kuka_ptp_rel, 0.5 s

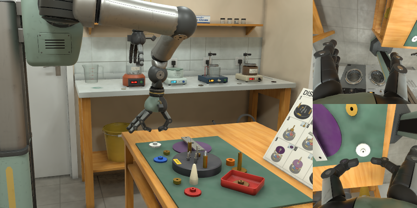R joints 84 4 -112 94 -68 -5 0, 413 26 920, -5 -1 -100, -100 0 5, 26, tips 0 -23 129, 23 103 129, 0 21 131, -23 102 129. L joints -20 129 9 116 -58 25 -136, 441 431 1165, 0 0 -100, 0 -100 0, 126, tips 0 76 145, 23 -74 147, 0 -74 147, -23 -74 147. Torso joints 876. Base. Camera 59 -1200 1320, 27 94 -22, 96 -28 1

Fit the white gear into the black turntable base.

R: PTP_REL {A1 -1.44, A2 -0.97, A3 -0.85, A4 -1.97, A5 0.95, A6 -0.72, A7 -0.86}
R: GRIP(26.6)
L: PTP_REL {A1 0.03, A2 -0.06, A3 -0.09, A4 -0.05, A5 0.01, A6 -0.01, A7 -0.11}
